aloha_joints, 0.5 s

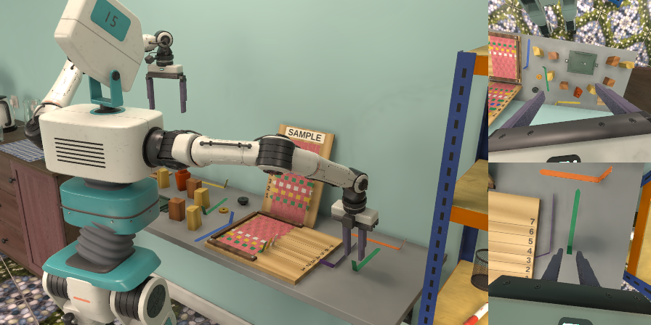R joints 54 106 -84 78 -70 55 -16, 263 -716 71, 16 -5 -99, -29 -96 0, 34. L joints 132 8 -115 60 -46 98 -134, 504 66 407, 0 0 -100, 0 100 0, 128. Torso joints 388. Base. Camera -1012 -879 816, 87 36 -34, 38 -92 -1
[2.300, 0.140, -2.005, 1.044, -0.807, 1.704, -2.346, 1.00, 0.940, 1.846, -1.470, 1.355, -1.223, 0.952, -0.281, 0.26, 0.388, 0.000, 0.000, 0.000]

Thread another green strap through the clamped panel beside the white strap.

[2.300, 0.140, -2.005, 1.045, -0.807, 1.704, -2.346, 1.00, 0.911, 1.767, -1.548, 1.290, -1.177, 0.851, -0.303, 0.26, 0.388, 0.000, 0.000, 0.000]
